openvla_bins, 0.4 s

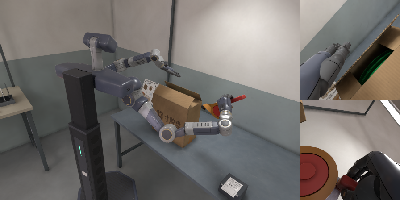R 474 14 1130, 69 -16 70, -40 -89 20, 16, tips 15 30 124, 20 61 125, 4 61 124, -12 60 122, -27 59 108. L 140 -145 1411, 0 88 48, -88 22 -41, 30, tips 55 -103 75, 27 -143 96, 4 -153 102, -18 -144 98, -40 -123 86. Base. Camera 996, 2 -89 -46

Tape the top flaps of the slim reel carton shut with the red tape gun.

127 128 127 129 128 127 3 128 128 128 128 128 128 128 128 128 128 128 128 128 128 128 127 128 127 129 128 127 78 128 128 128 128 128 128 128 128 128 128 128 128 128 128 128 126 129 128
